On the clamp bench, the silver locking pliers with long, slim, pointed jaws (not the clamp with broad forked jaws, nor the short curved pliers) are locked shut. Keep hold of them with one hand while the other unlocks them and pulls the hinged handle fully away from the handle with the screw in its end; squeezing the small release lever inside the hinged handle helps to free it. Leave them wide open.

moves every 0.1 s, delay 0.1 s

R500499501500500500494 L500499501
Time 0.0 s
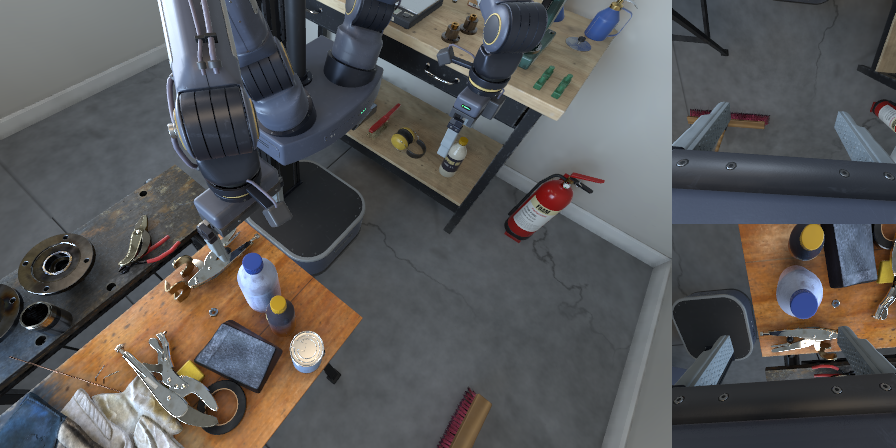C558 R470620317500600500436500423110e449534387 L571622380500600500564500577110e558543454

R497498499499500499500
R492496495499500499488
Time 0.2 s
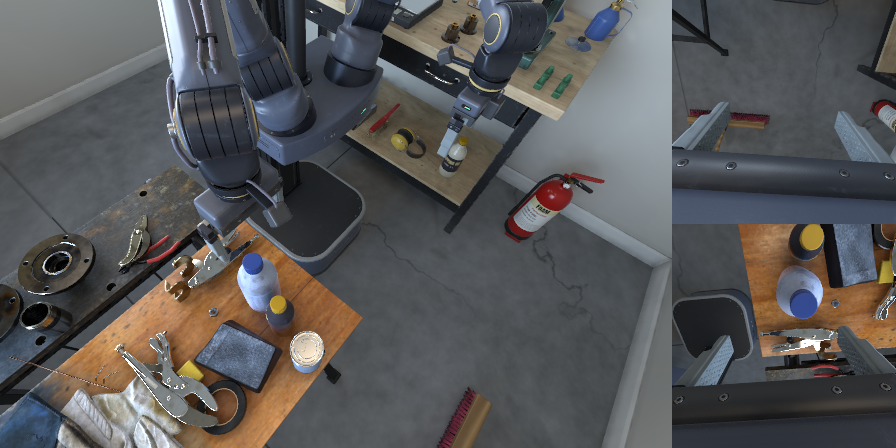C558 R469620317500600500436500423110e449534387 L571622379500600500564500577110e558543454

R483494488498500497500
R474494480496500496485
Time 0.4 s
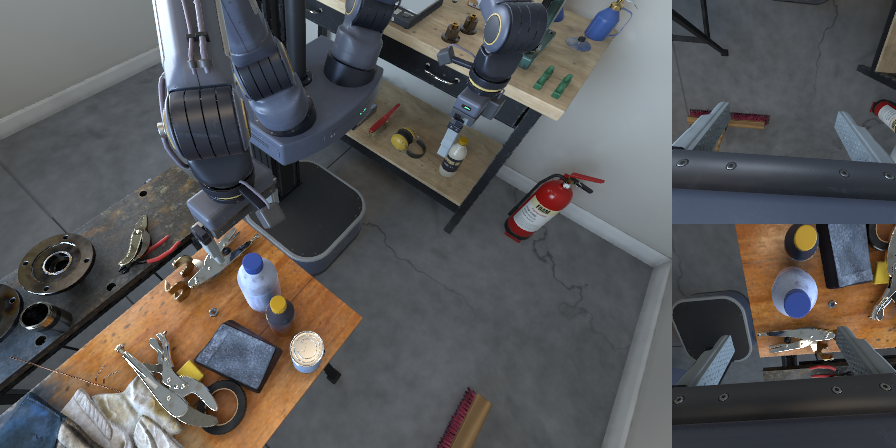C558 R467619315501600499436500423101e449534387 L571622380500600500564500577110e558543454

R466497475494501495500
R461501471494501494494
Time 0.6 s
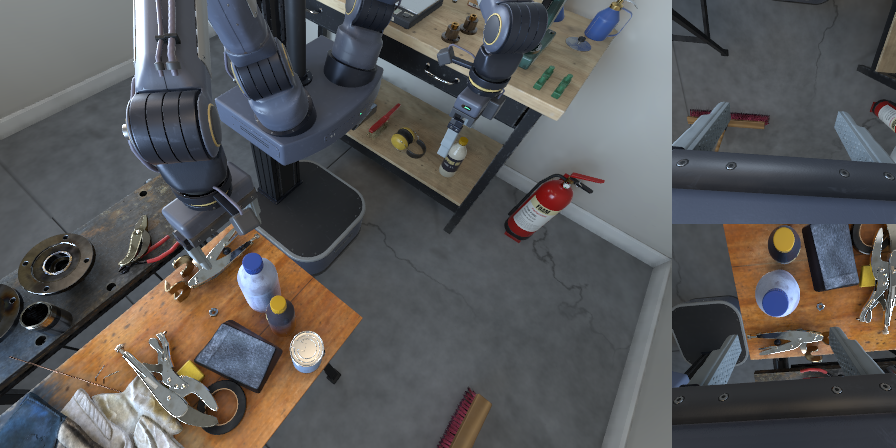C558 R461618309505600496436500423093e449534386 L571622379500600500564500577110e558543454

R460507471494501493500
R461513472494501493494
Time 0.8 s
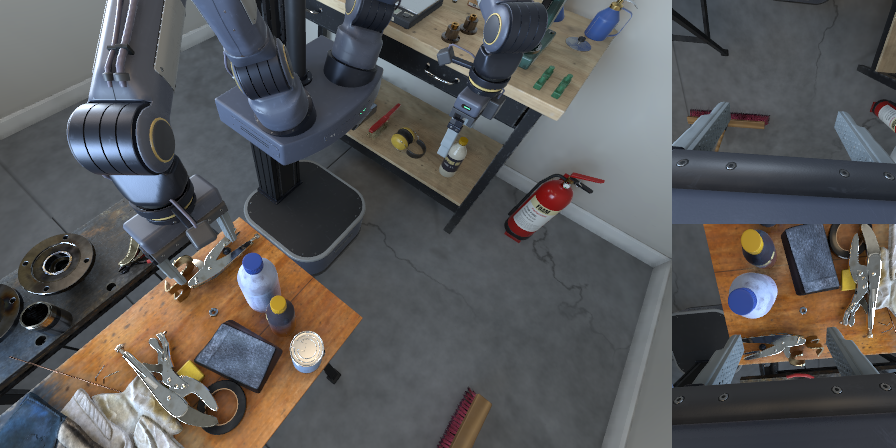C558 R452619302510599492436500423087e449535383 L571622379500600500564500577110e558543454

R462518473494501494500
R463521473493500494495
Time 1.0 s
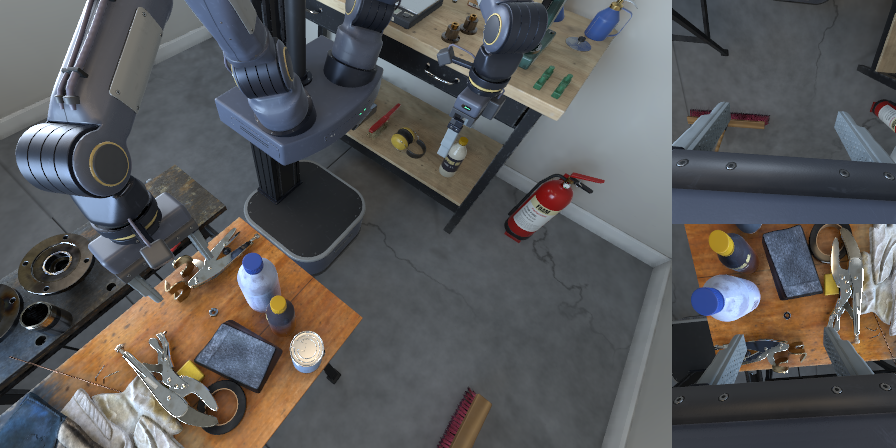C558 R444623296516598488435501424081e448538378 L571622379500600500564500577110e558543454

R465525473493500494500
R467529474493501493494
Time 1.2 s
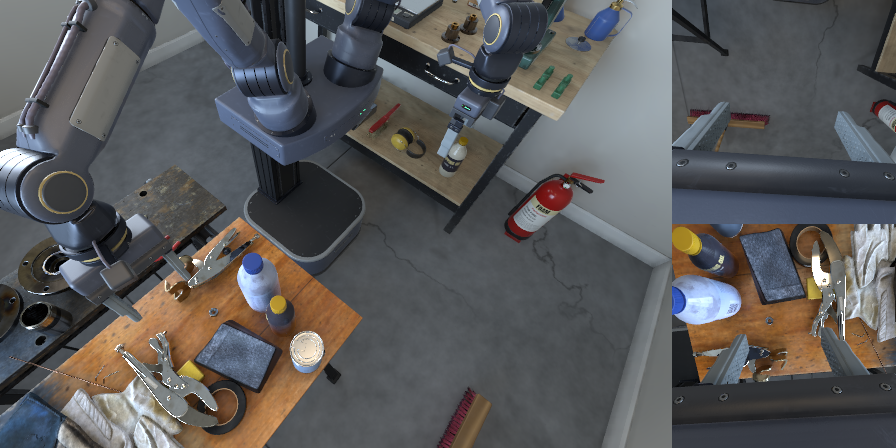C558 R436628289520596483435500424076e447542371 L571622379500600500564500577110e558543454

R472532475494501493500
R475535475494501494500
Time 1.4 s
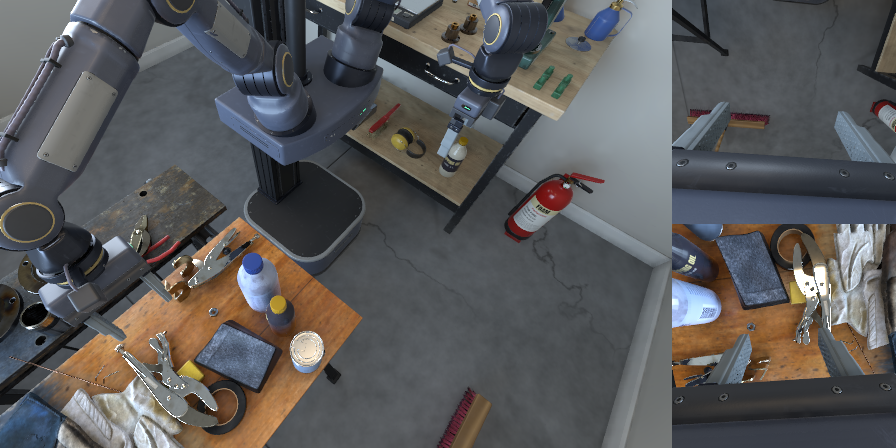C558 R429635283525594478435500424070e443548364 L571622379500600500564500577110e558543454

R483536477494501494500
R490535480494501494500
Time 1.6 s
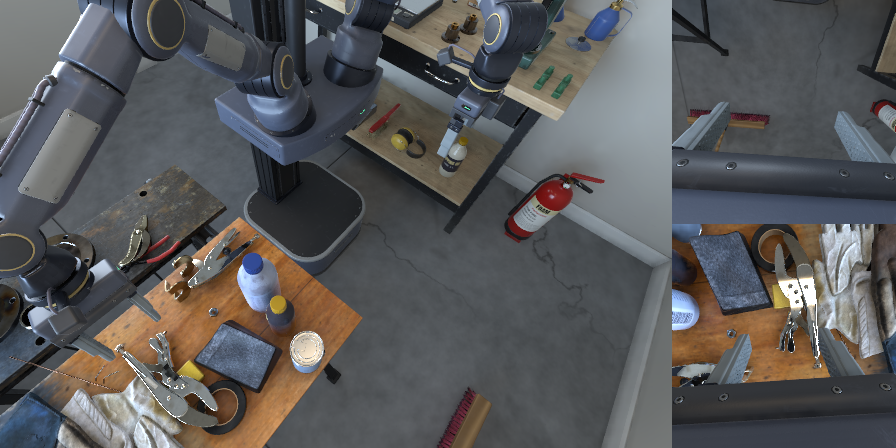C558 R424644277530592475434500425070e439555358 L571622379500600500564500577110e558543454

R496528485495500496500
R500520491496500497500
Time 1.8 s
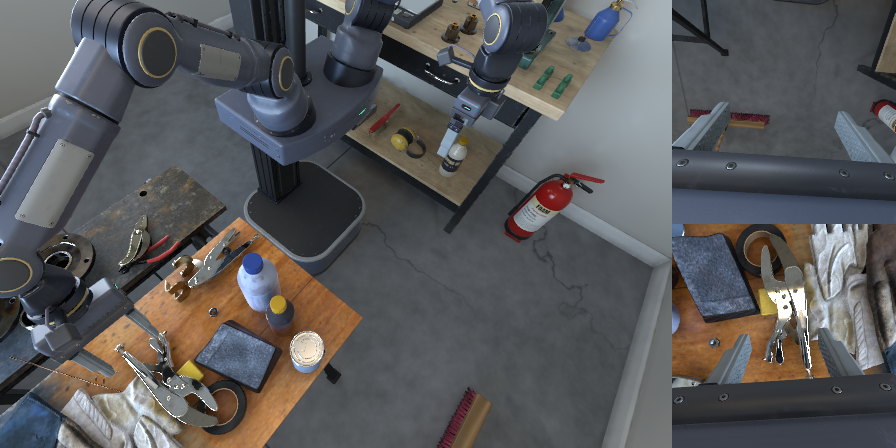C558 R422651273534590471434500425070e435562354 L571622379500600500564500577110e558543454

R501510496
hold
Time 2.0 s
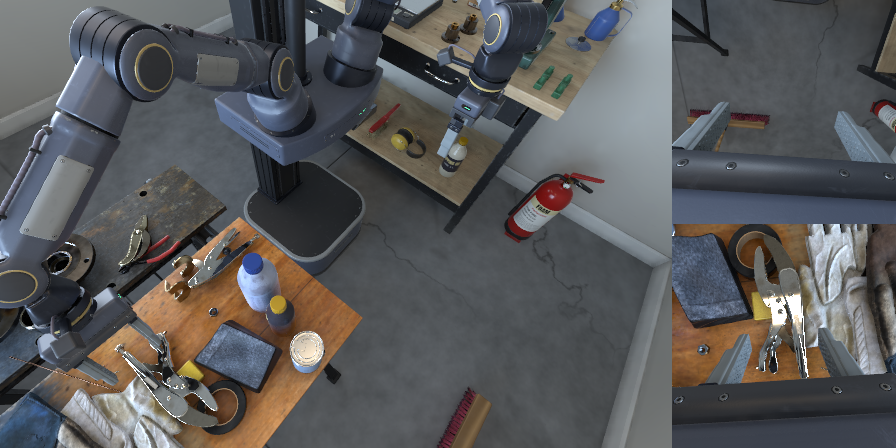C558 R422655271535588469434500425070e433566352 L571622379500600500564500577110e558543454

R501500501
hold
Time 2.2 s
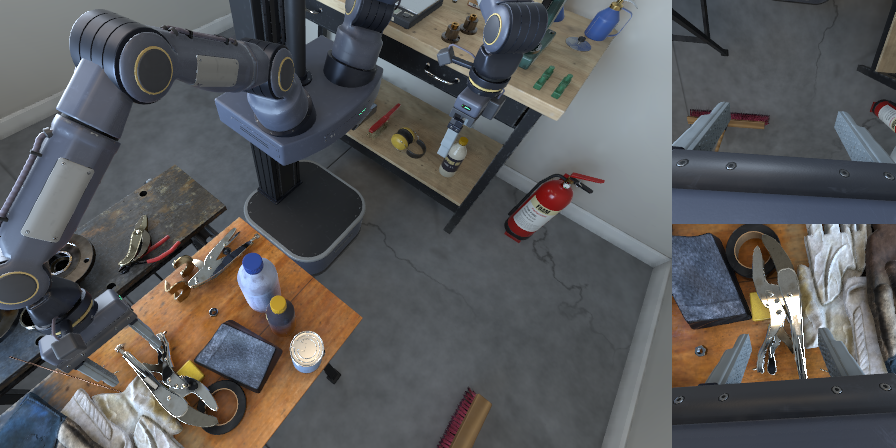C558 R422655271535588469434500425070e433567351 L571622379500600500564500577110e558543454

hold
hold
R500498502
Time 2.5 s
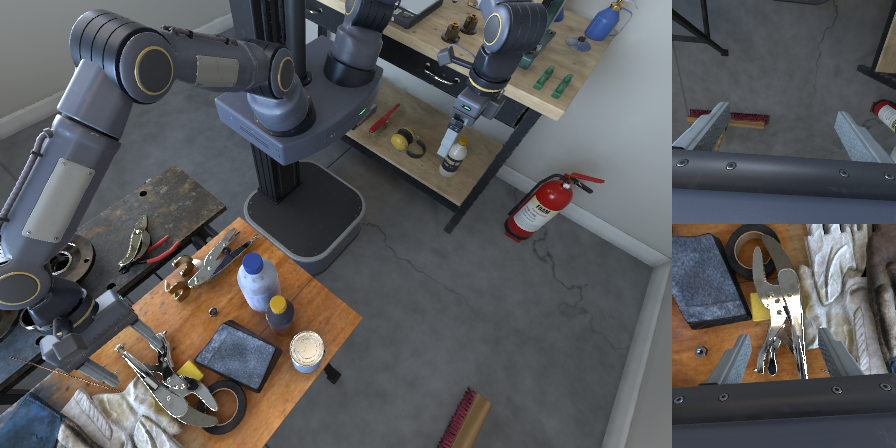C558 R422656271535588469434500425070e433567351 L571622379500600500564500577110e558543454

R500497503
hold
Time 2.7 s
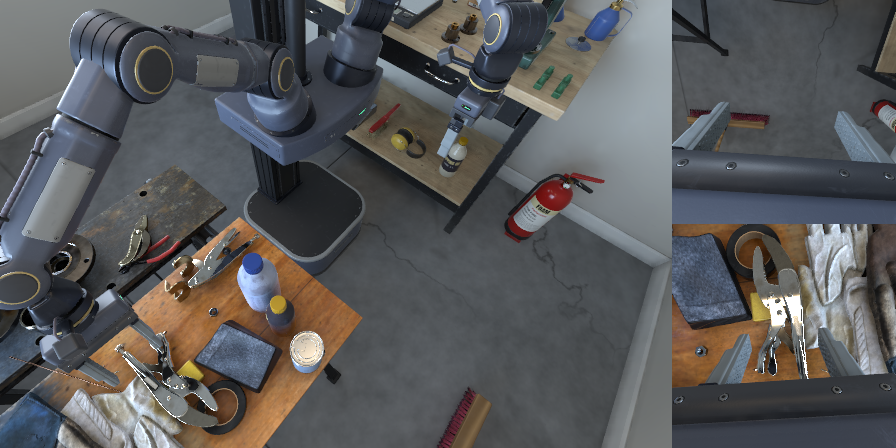C558 R422655271535588469434500425070e433567351 L571622379500600500564500577110e558543454

hold
R500500501
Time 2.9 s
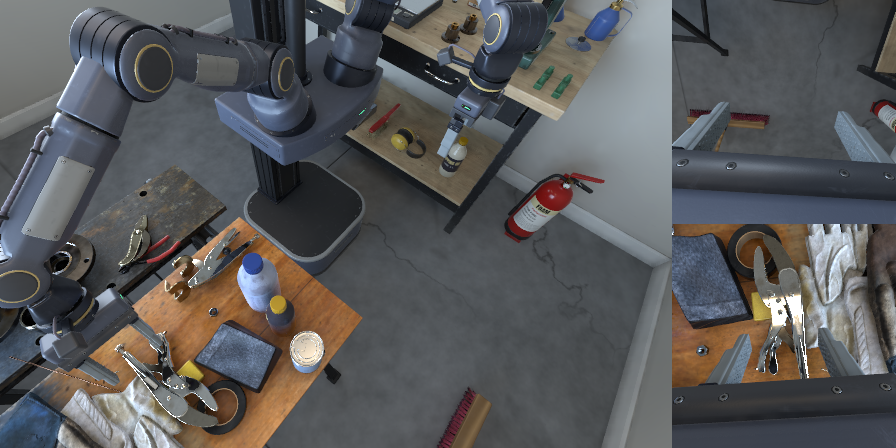C558 R422655271535588469434500425070e433566352 L571622379500600500564500577110e558543454

R502504499
R504510497
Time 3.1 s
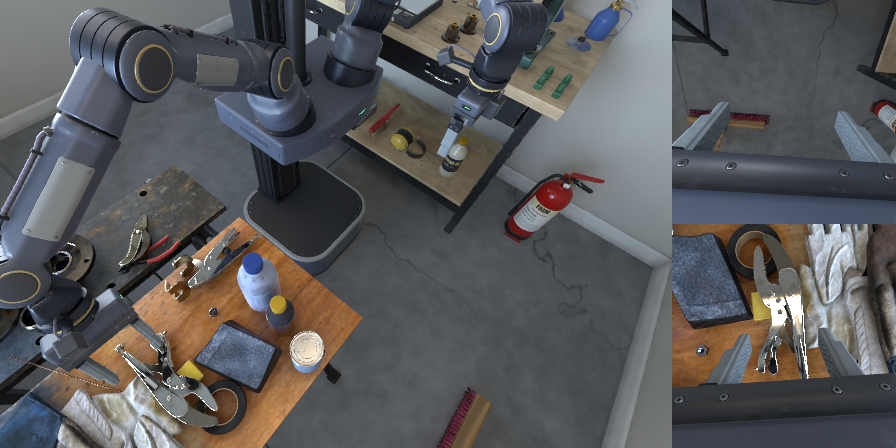C558 R422656271535588469434500425070e433567352 L571622379500600500564500577110e558543454

R506518494500501499500
R507524491499501499500
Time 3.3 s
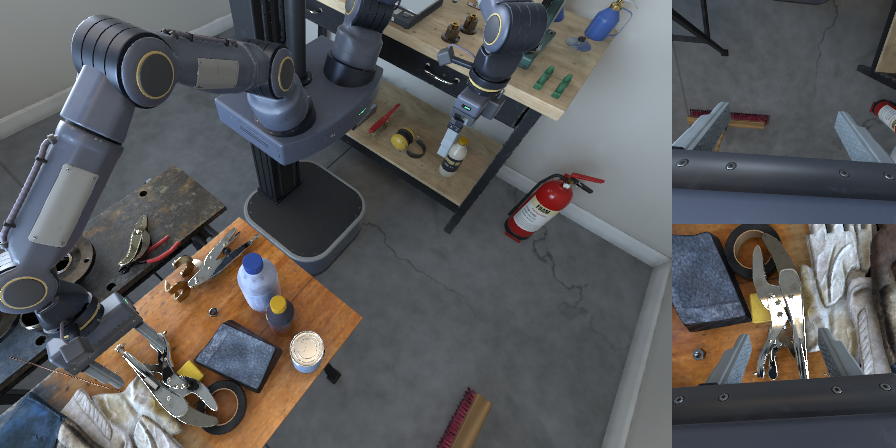C558 R423659270535588469434500425070e433568350 L571622379500600500564500577110e558543454

R509525491
R509523492
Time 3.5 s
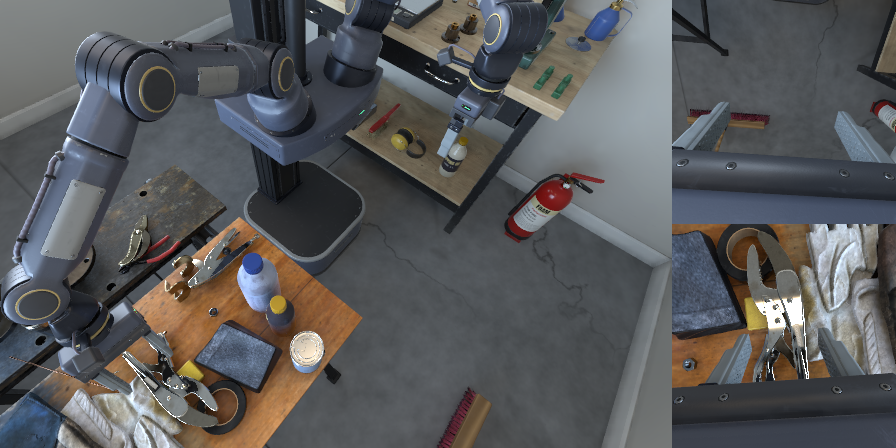C558 R425665268536588468433500425070e433572348 L571622379500600500564500577110e558543454

R508518493
R506514495
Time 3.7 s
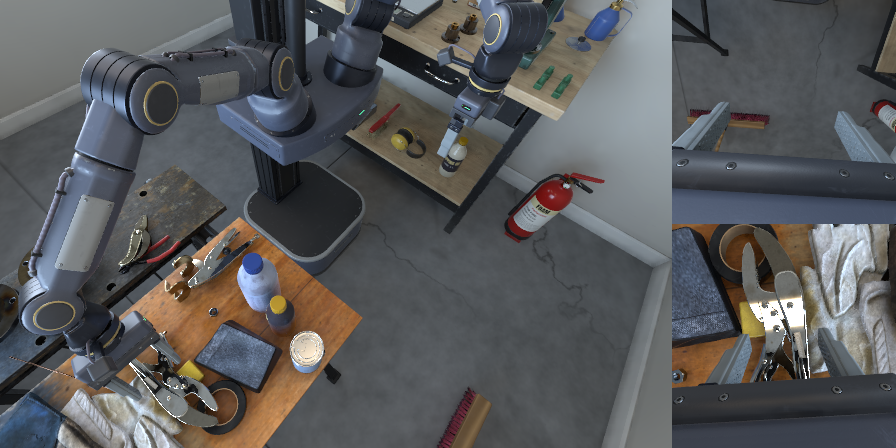C558 R427670266536588468433500425070e433576346 L571622379500600500564500577110e558543454

R505510497
R503506499
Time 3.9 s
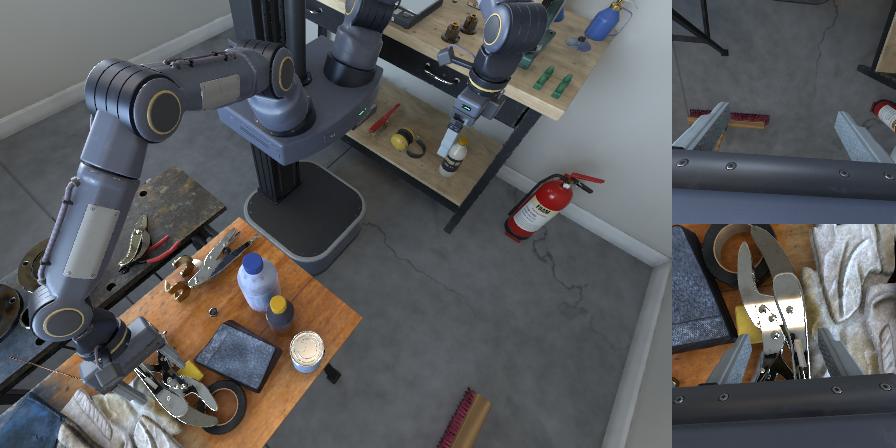C558 R428673265536588468433500425070e433579345 L571622379500600500564500577110e558543454

R501502500
hold
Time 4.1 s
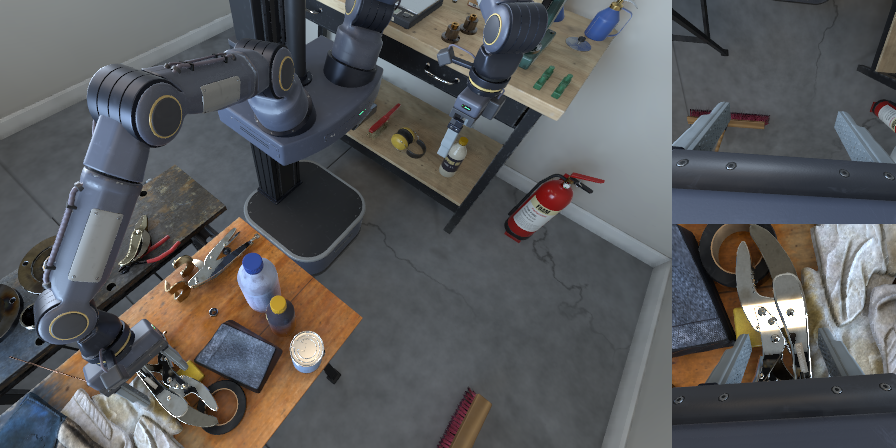C558 R429674264536588468433500425070e433580344 L571622379500600500564500577110e558543454

hold
R500498501500500500460
R500498501500500500460
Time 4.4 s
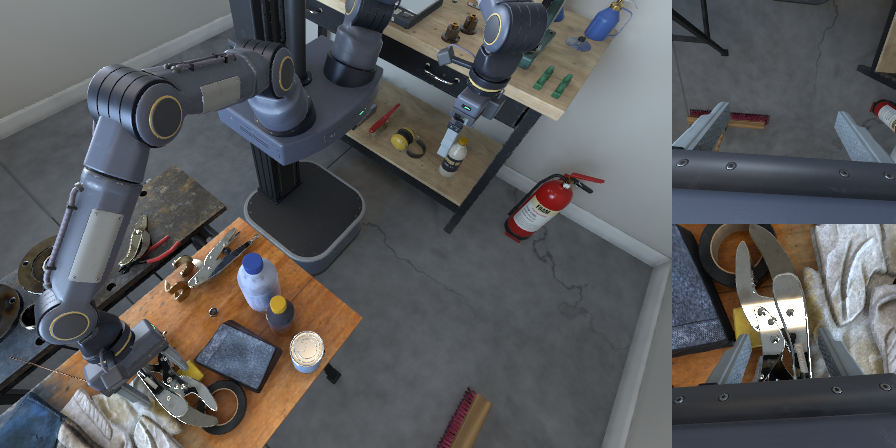C558 R429674264536588468433500425070e433580344 L571622379500600500564500577110e558543454

R500499501500500500460
hold
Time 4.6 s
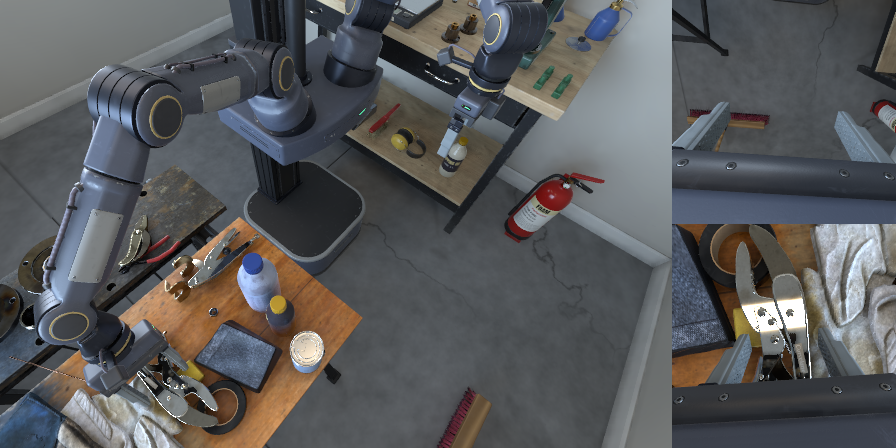C558 R429674264536588468433500425069e434580344 L571622379500600500564500577110e558543454

R499499501499500500460
R500499501499500500490
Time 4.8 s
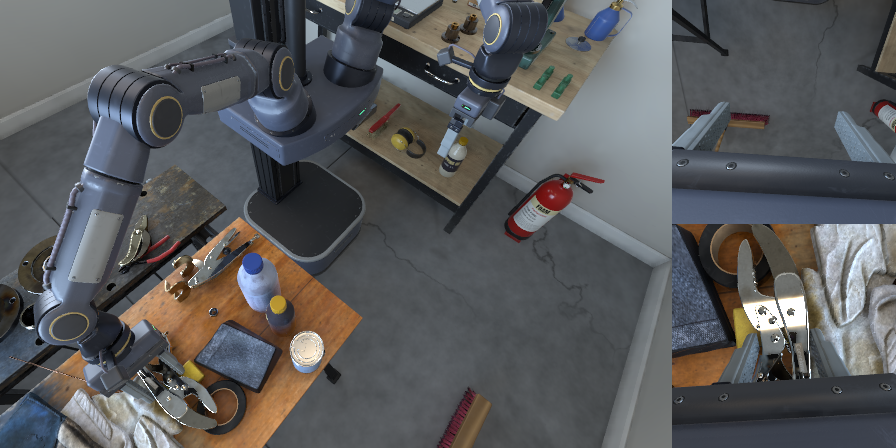C558 R429674264536588468433500425053e434580344 L571622379500600500564500577110e558543454

R500499501500500500490
R500499501500500500490
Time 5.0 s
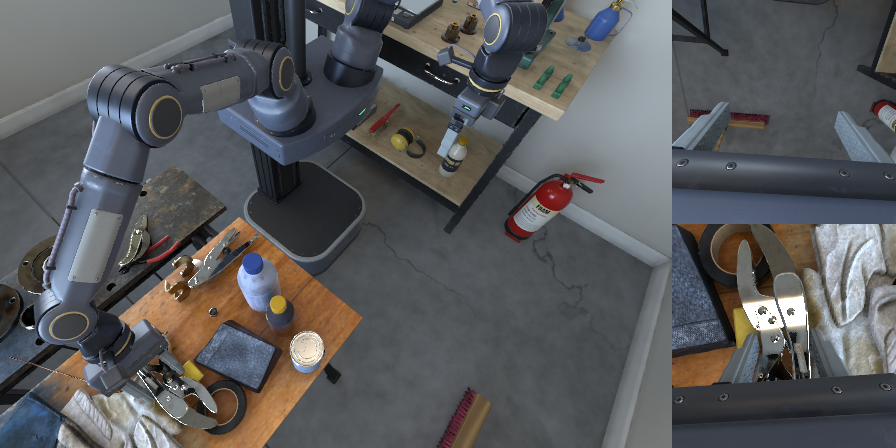C558 R429674264536588468433500425053e433580344 L571622379500600500564500577110e558543454

hold
hold
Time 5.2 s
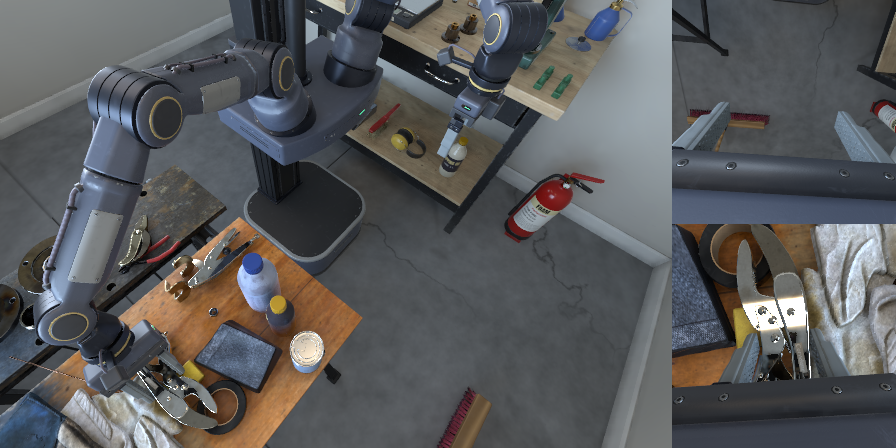C558 R429674264536588468433500425053e433580344 L571622379500600500564500577110e558543454

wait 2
R500494502
R501488502
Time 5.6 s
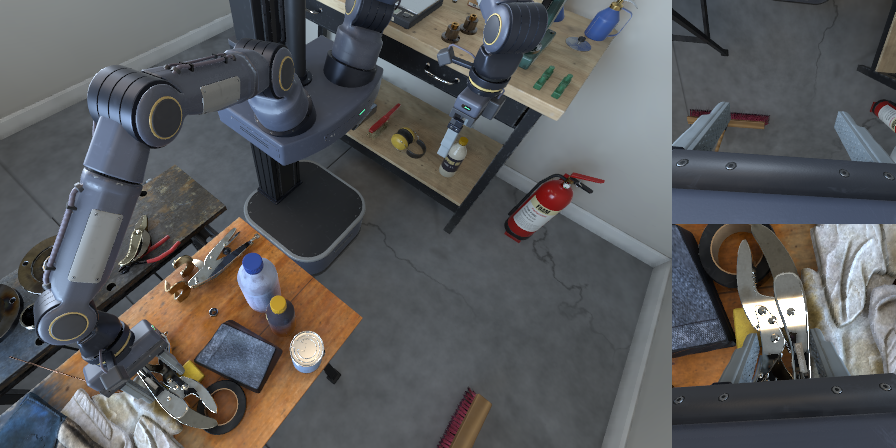C558 R429674264536588468433500425053e433580344 L571622379500600500564500577110e558543454

R503476503501501500500
R504466506503503499500
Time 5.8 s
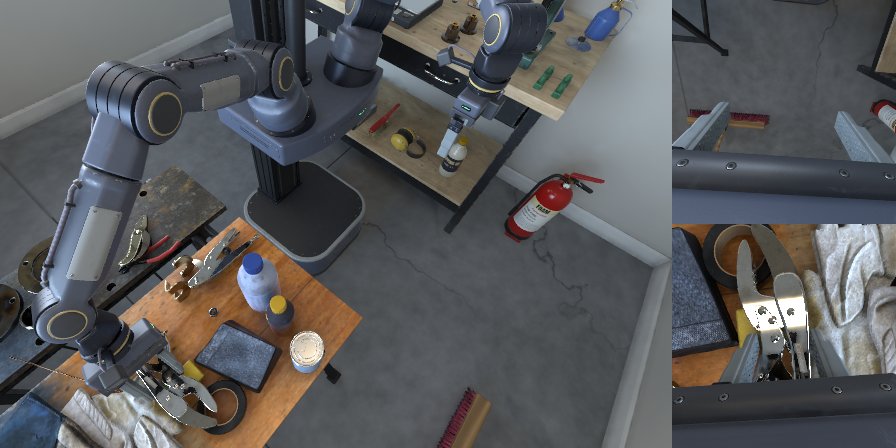C558 R429672264536588468433500426053e434579344 L571622379500600500564500577110e558543454

R507457510507505497500
R510455513510507496500 L499499502500500500493
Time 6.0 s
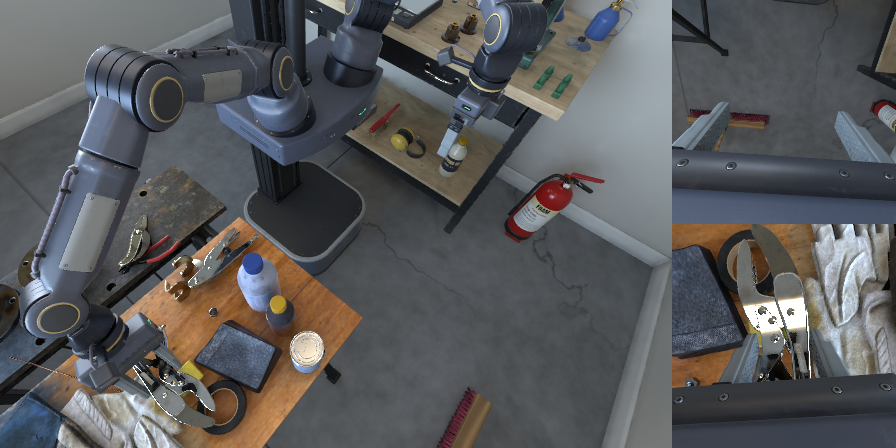C558 R430664266536589470431504428053e435574346 L571622379500600500564500577110e558543454

R513456515513509495500 L498498501499499501500
R516459518514509494500 L496497501499498503485
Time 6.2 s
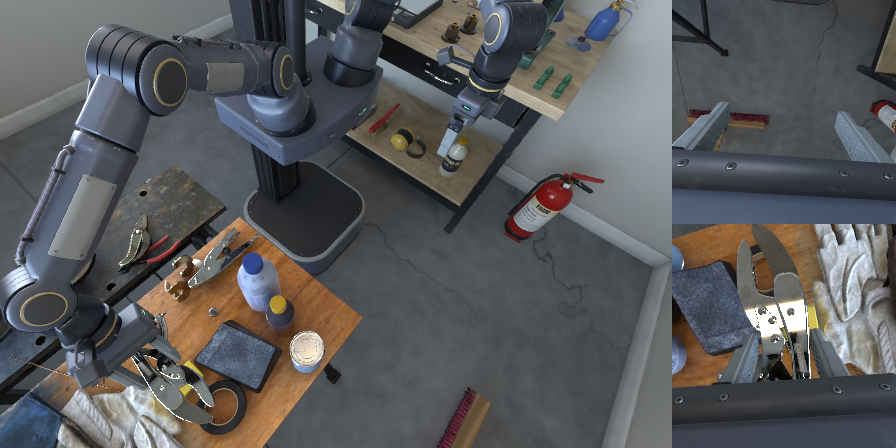C558 R433655268537590476427512433053e438569348 L571622379500600500564500577110e558543454

R518461520514509494500 L492495500498498505500
R520463522515510494500 L488492499498497507493
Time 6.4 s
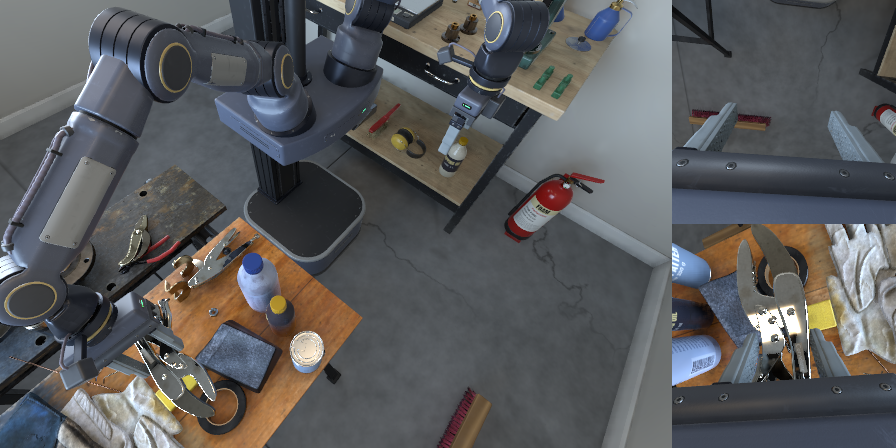C558 R437646272539591483423522440053e440565350 L569621379497600499562502578095e558543455

R521465523515510494500 L484489499497495509500
R523467524514510494500 L481487498496493511493
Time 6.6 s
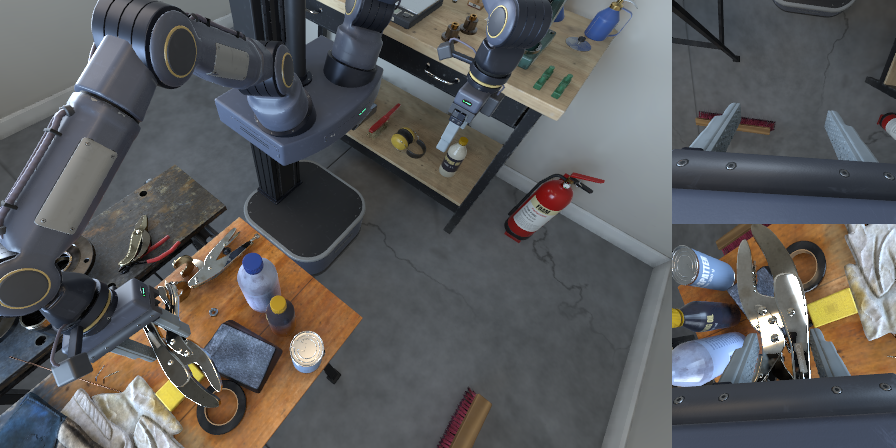C558 R441639277541591491420531449053e442561352 L566620379491600497560508580088e559542455

R524468526514510494500 L478485497496492513500
R526468527515510494500 L475484497495492515492
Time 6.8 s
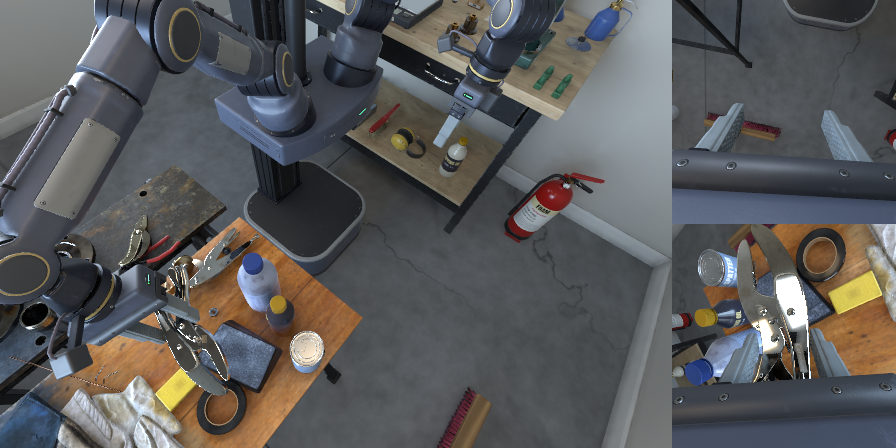C558 R446632282545589497418540459053e444557354 L562617378483598493554515583081e559542457

R526471527515509494500 L475483497495492515500
R527472528515509494500 L475483496495492515493
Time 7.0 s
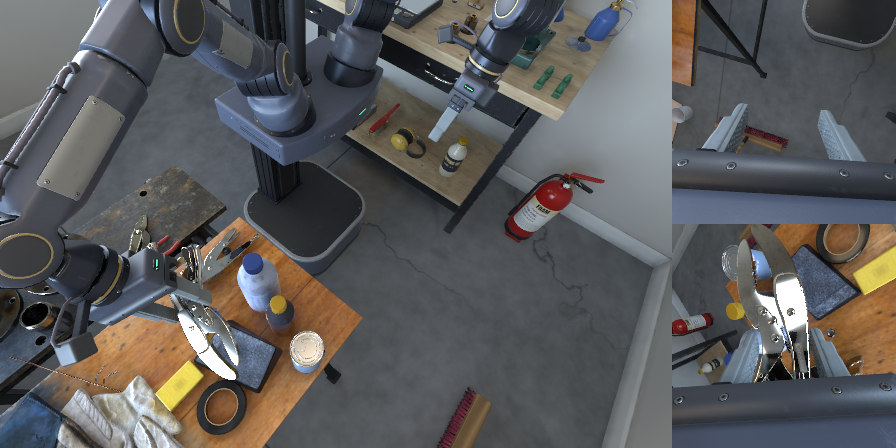C558 R452626288548588503417547471053e446553357 L556613376472595488546524585073e560541459

R527473528514510494500 L476483496496492515500
R528474529514510494500 L475483496496492515493
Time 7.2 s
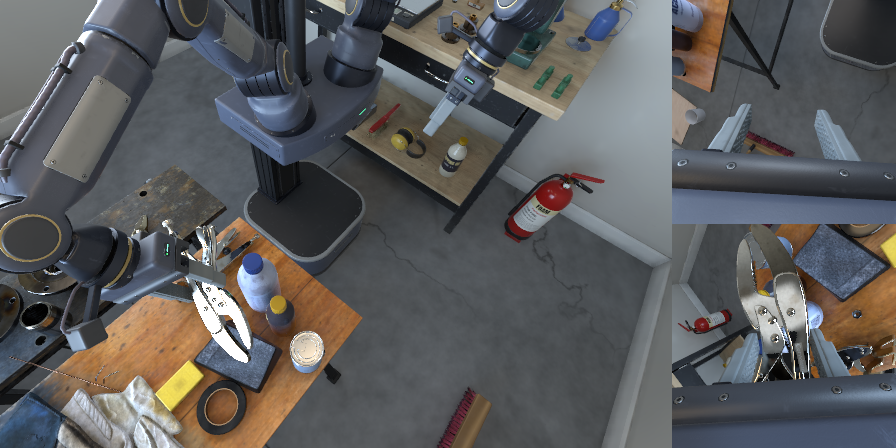C558 R457620294552585509417553482053e447550360 L551610375463591483538532587066e561541461

R529475530515510494500 L475482496495492515500
R529477529515509494500 L476482496495492515493
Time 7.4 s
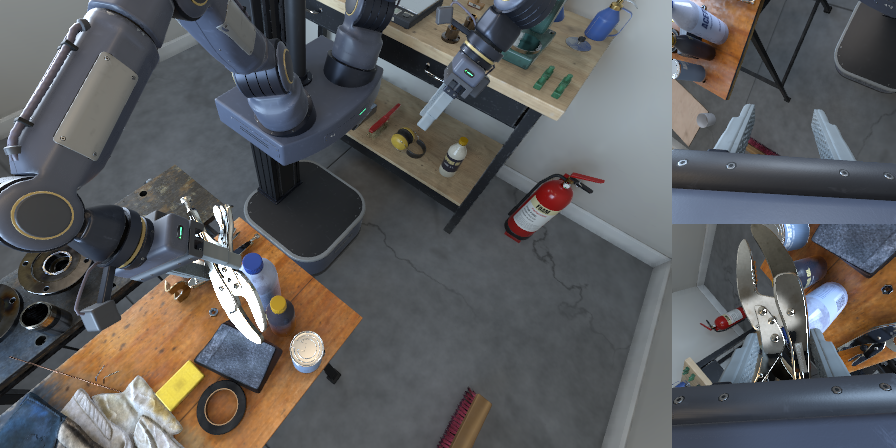C558 R464615300556582514418557495053e448546365 L546606374454586477528538588059e562540463

R530478530514509494500 L476482496495491515500
R530479530514510494500 L477483496495492515492
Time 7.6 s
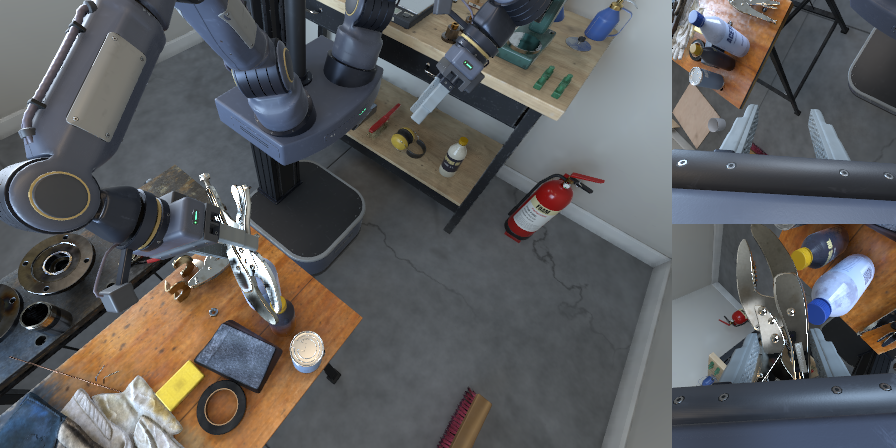C558 R470610306560577519420560508053e449544368 L540602372446579471518544588052e563539466

R531480531515510494500 L477481496495492515500
R531481531515510493500 L477481496495492515493
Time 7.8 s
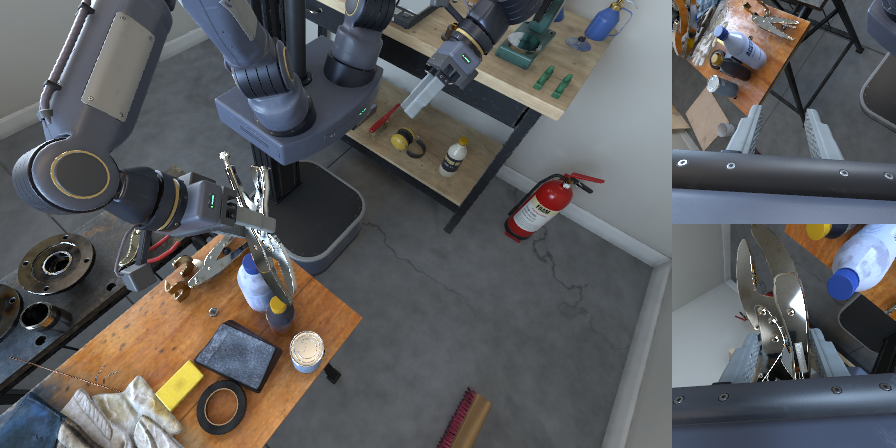C558 R477606313565573522424562521053e449540373 L535598371440571464507549587044e563539468

R531483531514510494500 L476481496495491515500
R530485530514509494500 L477481496495492515493
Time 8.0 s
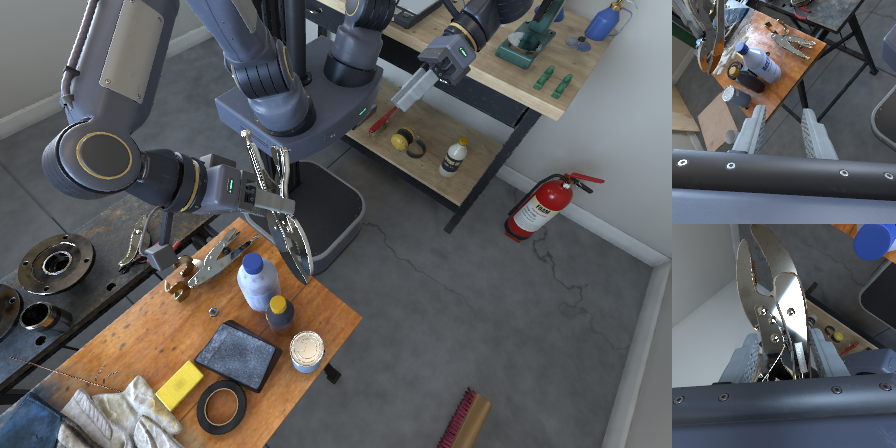C558 R483603320570567525429562533053e449538378 L530594370435563458496553585037e564538470

R532486531515510494500 L477480496495492515500
R532489531514510494500 L478481496495492515500
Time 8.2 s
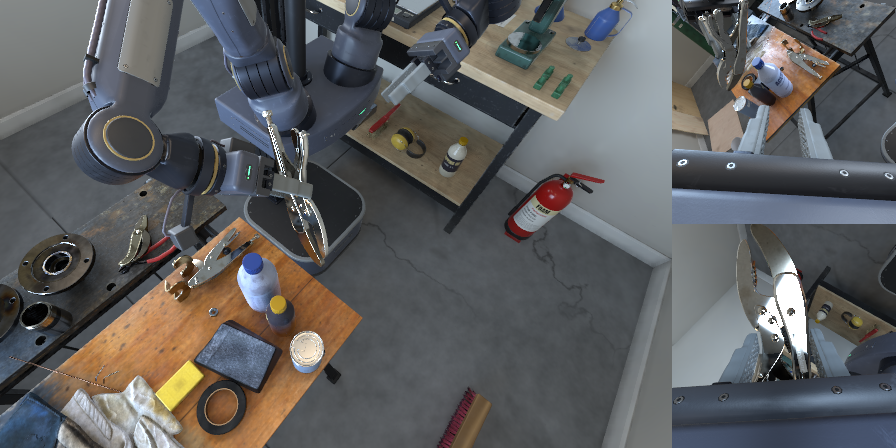C558 R490600326574561527434560545053e449536382 L525590368431553451484555582030e564538472

R532491531514510494500 L479482496495492514500
R530495530514509494500 L483484497496493512500
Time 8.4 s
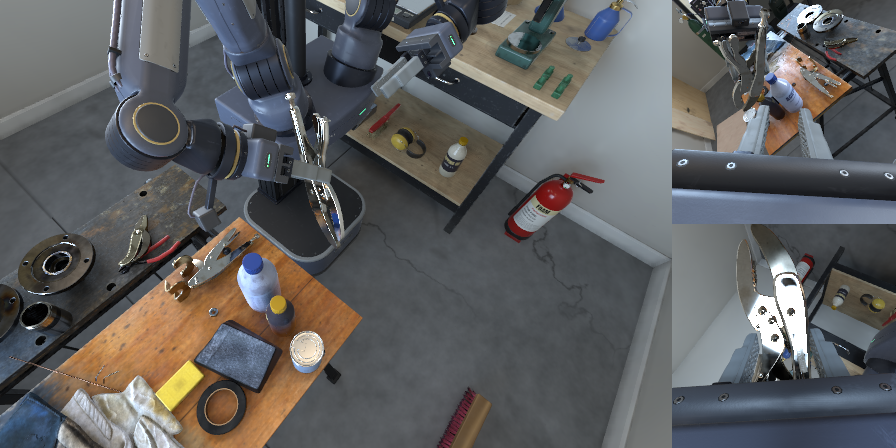C558 R498598333579555527441557557053e448534387 L520586367429544445473555579030e565538474

R529498528513509494500 L486487498497495510500
R526501525512508495500 L489490499497496508500
